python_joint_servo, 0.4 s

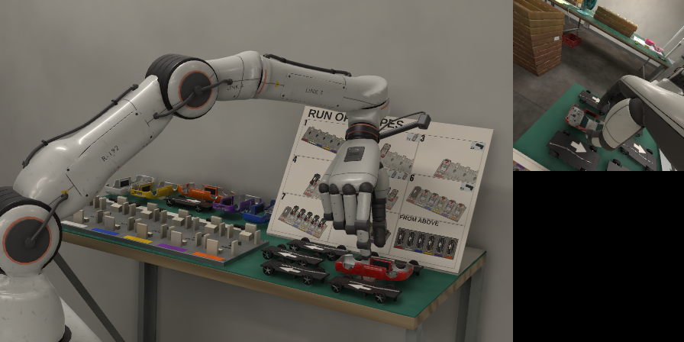R joints -3 46 54 -79 136 100, 684 -105 59, 11 -18 -98, -83 -55 0, 37, tips 22 26 176, 22 107 178, 9 61 106, -14 57 94, -31 55 85. Torso joints 346. Base. Camera -260 -1224 497, 51 83 -21, 86 -51 5
arm.servo_j([-0.044, 0.805, 0.940, -1.384, 2.369, 1.750])
arm.gripper.move(0.037)
arm.move_thumb(0.022, 0.026, 0.176)
arm.move_index(0.022, 0.107, 0.178)
arm.move_middle(0.009, 0.061, 0.106)
arm.move_ring(-0.014, 0.057, 0.094)
arm.move_little(-0.031, 0.055, 0.085)
torso.move(0.346)
base.move(0.000, 0.000, 0.000)

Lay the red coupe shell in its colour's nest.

arm.servo_j([-0.043, 0.812, 0.979, -1.320, 2.291, 1.826])
arm.gripper.move(0.038)
arm.move_index(0.021, 0.108, 0.178)
arm.move_middle(0.008, 0.062, 0.105)
arm.move_little(-0.030, 0.055, 0.085)
